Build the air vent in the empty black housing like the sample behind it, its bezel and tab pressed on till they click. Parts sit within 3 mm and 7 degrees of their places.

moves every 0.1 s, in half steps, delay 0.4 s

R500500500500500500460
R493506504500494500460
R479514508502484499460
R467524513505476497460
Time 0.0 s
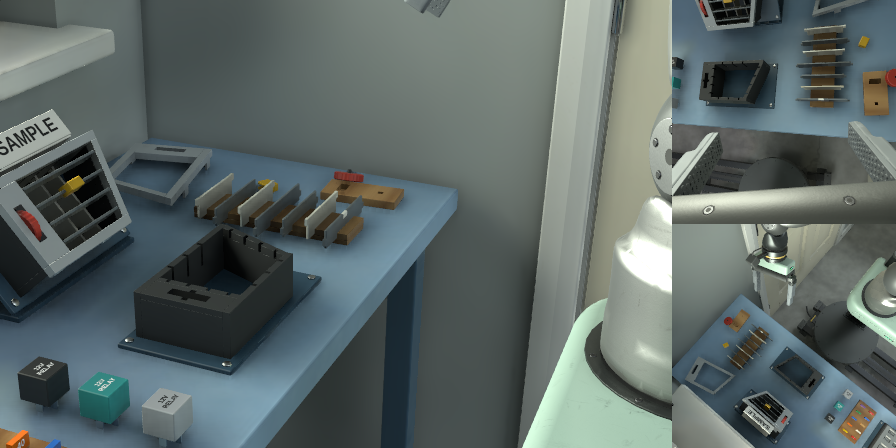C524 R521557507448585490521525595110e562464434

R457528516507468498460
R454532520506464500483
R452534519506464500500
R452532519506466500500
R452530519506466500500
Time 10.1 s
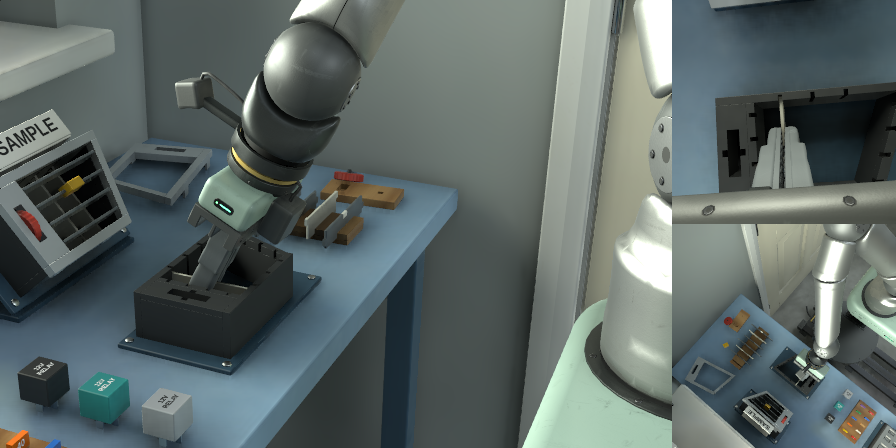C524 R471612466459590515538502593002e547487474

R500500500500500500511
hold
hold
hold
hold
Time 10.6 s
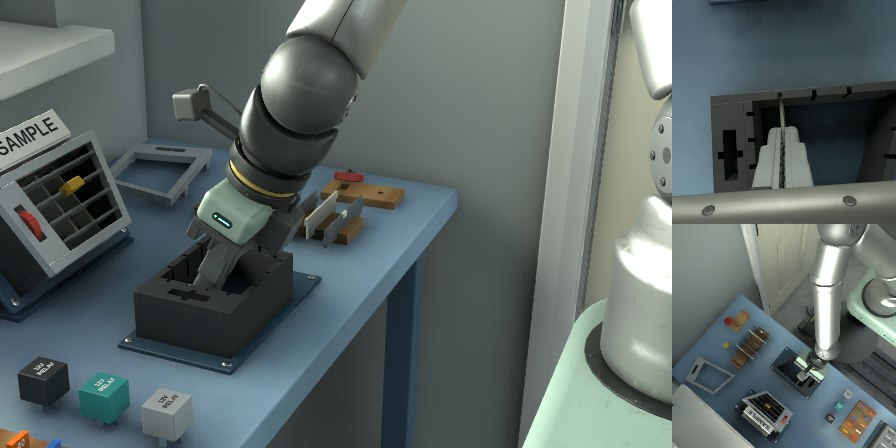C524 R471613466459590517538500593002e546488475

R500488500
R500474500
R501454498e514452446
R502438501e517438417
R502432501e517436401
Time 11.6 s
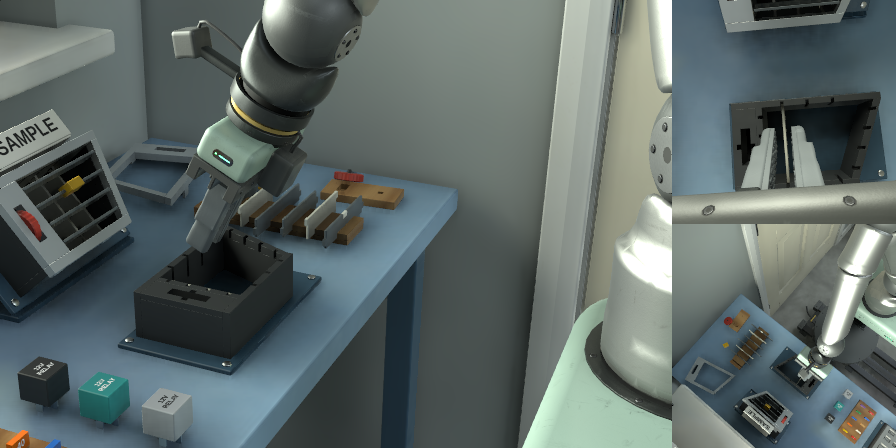C524 R471596466459590517538499593013e551472453

hold
hold
B500501500
B500510500
R501500498 B500525500
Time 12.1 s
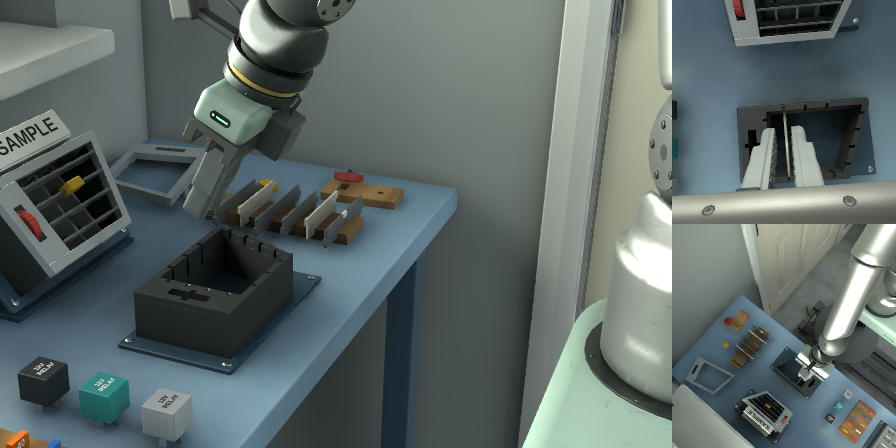C524 R471592466459590517538500593013e554470450

B500539499
B500546499
B501545499
B501535500
B499518500
hold
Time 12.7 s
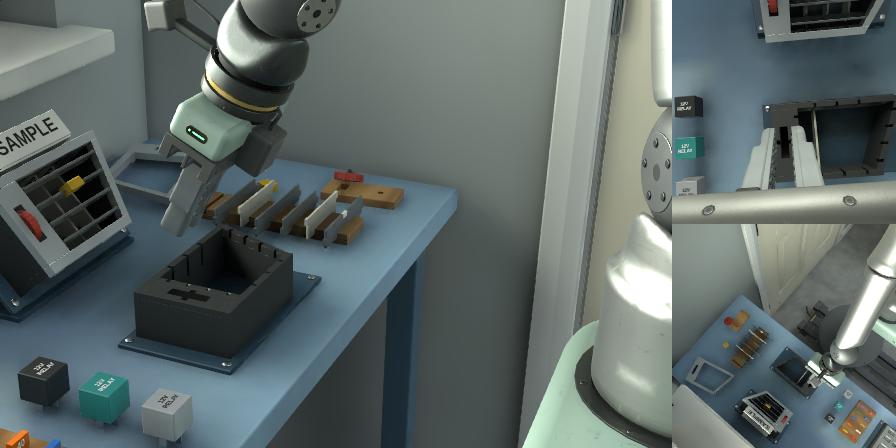C524 R467592455459590517538500593013e550470441

hold
hold
hold
hold
hold
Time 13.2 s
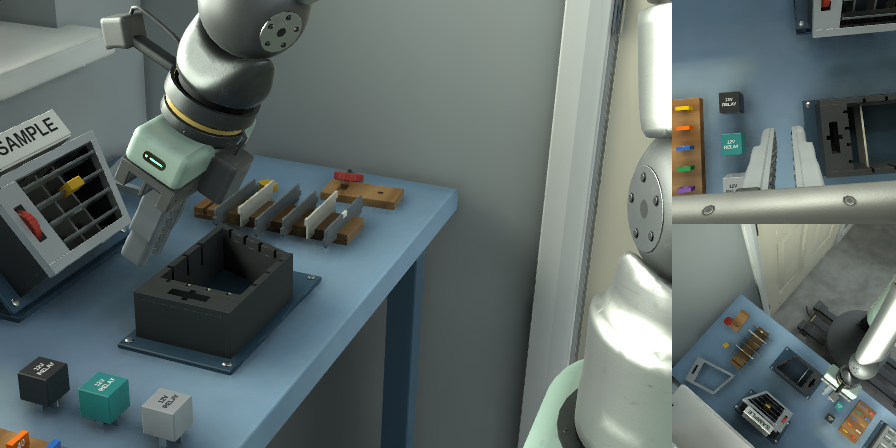C524 R462592443459590517538500593013e544470427

R501500502500502500500
R503502518500510500500
R508504536501518502500
R512508552501526502500
R513510562502534501500
R513510569502536501500
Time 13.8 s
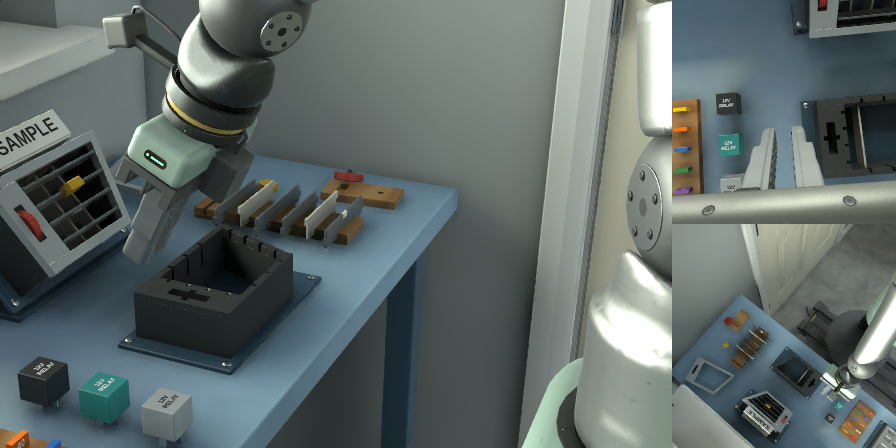C524 R462592444459590518540500592013e544470427

R515508569501536502500
R515508567501536502500
R513508567501536502500e495514530
R515510567502536501500e495518532
R517508570504536501500e491518529
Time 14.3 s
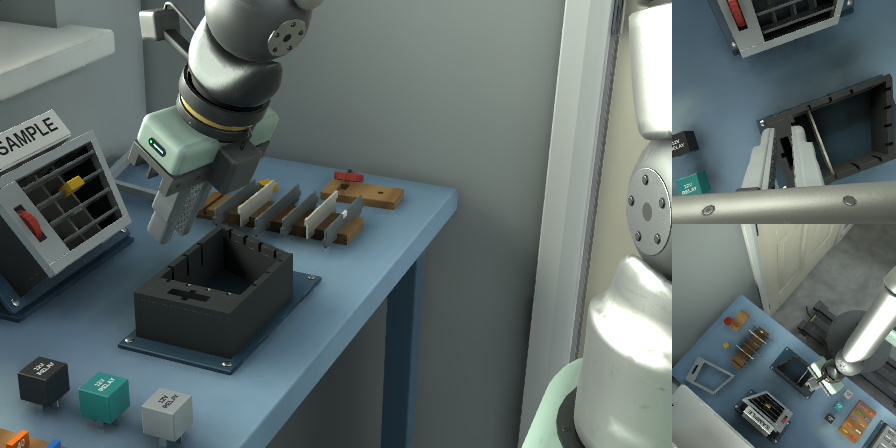C524 R466595462466589531567500575013e541472429

R513508567504536501500
R513508567502536501500
R515510567502536501500
R515510567502536501500
R513508567504536501500
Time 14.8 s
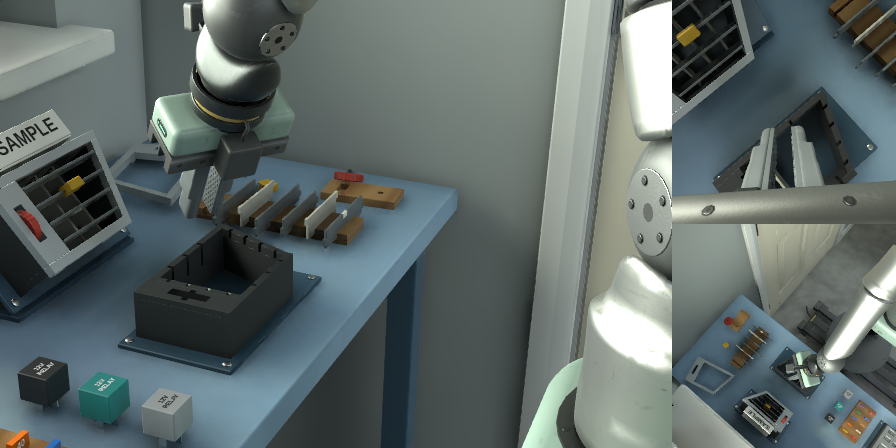C524 R470597479476588542586500550013e539475436

R515508569504536501500
R515510567502536499500
R515510567502536499500e487534536
R513510567504536501500e489534536
R515508567504536501500
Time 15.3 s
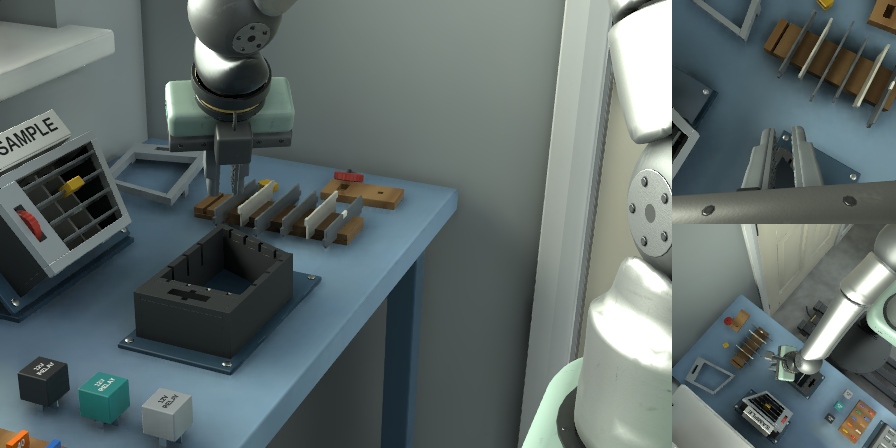C524 R474600498491587549599500517013e536481444

R513508567502534499500
R513508562502534499500
R512508552502528499500
R507506538502520501500
R504502520502510501500
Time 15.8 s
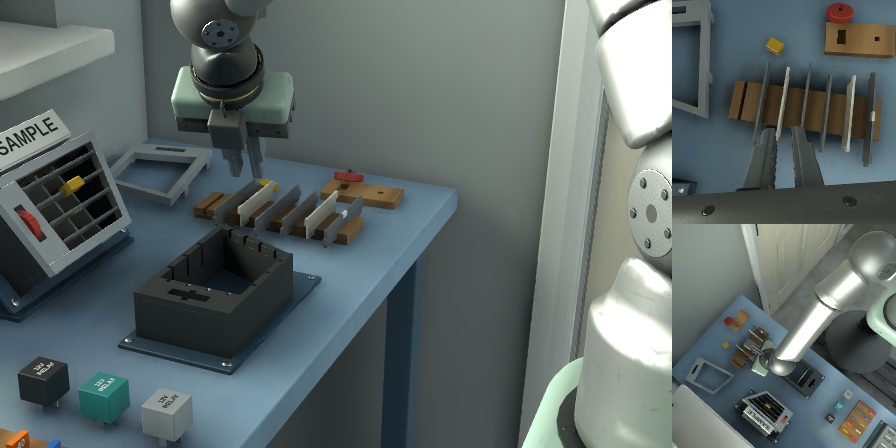C524 R478603519511585551598500479013e531493455

hold
hold
R500500500500500500500
R499502502
R498510501
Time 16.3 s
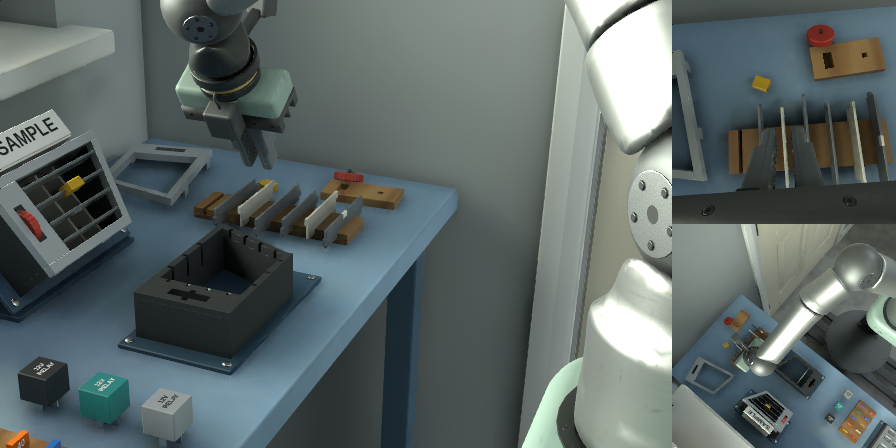C524 R481604528519585549593500464013e528498459

R498520499
R498532499
R500540500
R500534500
R500522500
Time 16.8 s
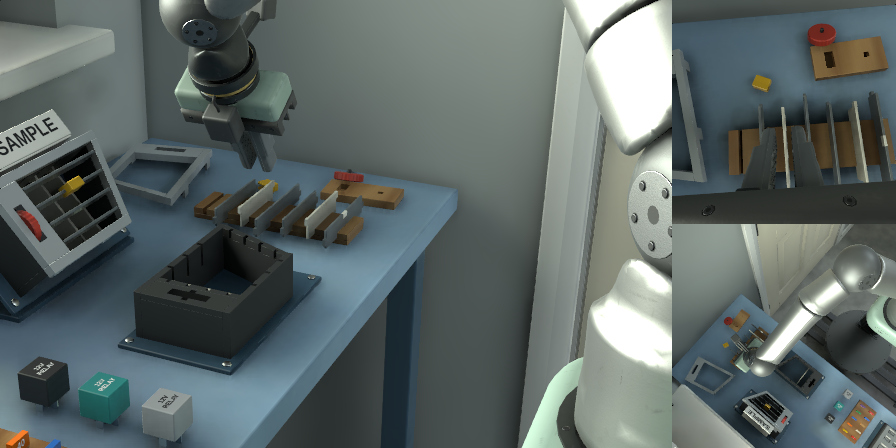C524 R480606528519585549593500463013e527499460

R498514499
R498506499
hold
hold
R500500500500500500487
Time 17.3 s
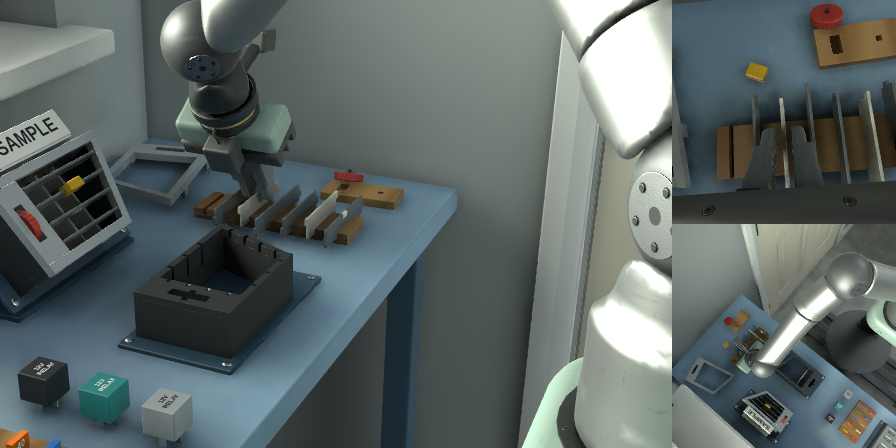C524 R480614528519585549593500463013e525503462

hold
hold
hold
hold
hold
hold
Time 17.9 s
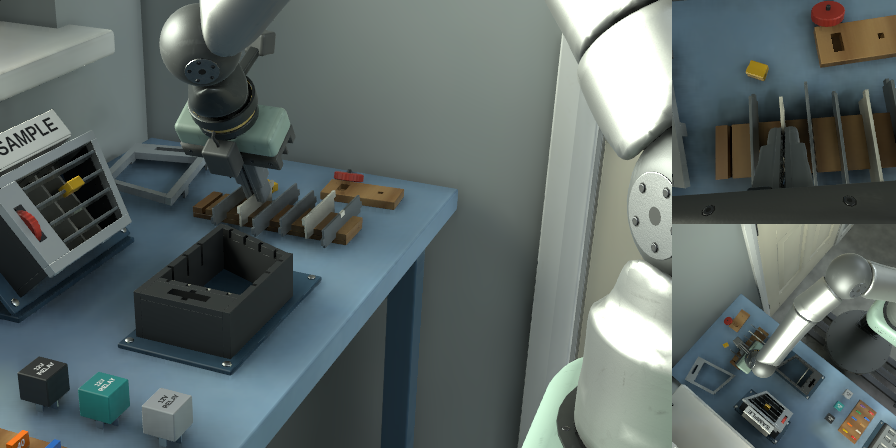C524 R480614528519585549593500463001e525503462

hold
hold
hold
hold
R500482500
